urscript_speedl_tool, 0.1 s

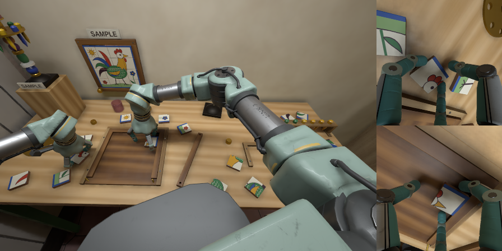R -185 545 413, -11 99 1, 99 11 -3, 79, tips 0 -47 147, 40 25 146, -38 29 146. L -471 551 345, -37 92 16, -84 -40 36, 49, tips 0 27 143, 33 -13 146, -33 -13 146. Base. Head -21 47. Camera 571, 0 73 68, 100 0 0

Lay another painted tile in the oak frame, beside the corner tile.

speedl(in_tool([0.004, -0.022, -0.009, -0.03, 0.41, -0.04]), a=5) # right
rq_move(116) # right
set_thumb([0.000, 0.000, 0.000]) # right
set_index([0.000, 0.000, 0.000]) # right
set_middle([0.000, 0.000, 0.000]) # right
speedl(in_tool([-0.003, -0.002, -0.003, 0.00, 0.00, 0.00]), a=5) # left
rq_move(194) # left
set_thumb([0.000, 0.000, 0.000]) # left
set_index([0.000, 0.000, 0.000]) # left
set_middle([0.000, 0.000, 0.000]) # left
set_base([0.000, 0.000, 0.00])
set_head([0.00, 0.00])
